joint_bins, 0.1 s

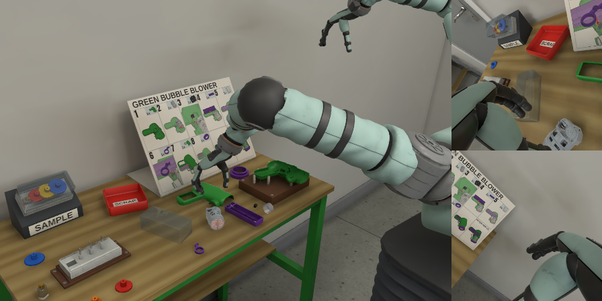R joints 141 52 -91 82 -111 99 -151, 553 -70 430, 0 0 -100, 100 0 0, 81, tips 13 -10 103, 18 89 104, 3 90 105. L joints 121 79 -124 107 -127 85 -87, 527 378 117, -4 -11 -99, -42 -90 12, 51, tips 12 -7 105, 18 -70 105, 4 -71 105. Torso joints 189. Base. Camera -264 932 674, 72 -54 -43, -59 -81 2

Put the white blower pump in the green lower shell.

128 128 128 128 128 128 128 255 128 128 128 128 128 128 128 128 128 124 127 128 128 127 125 131 152 128 126 128 127 130 128 128 129 128 128 128 128 128
